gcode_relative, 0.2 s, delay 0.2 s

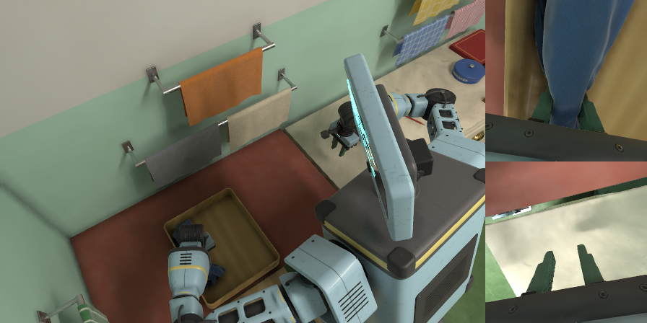R 402 -253 95, 0 1 -100, 100 -10 0, 35. L 406 414 20, 0 0 -100, -7 -100 0, 31. Base. Camera -16 511 1220, 45 -32 -83, -61 -79 -3

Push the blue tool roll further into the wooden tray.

T2 G91 G1 X-0.7 Y2.1 Z-0.2 A0.0 B0.0 C0.0 S29.9
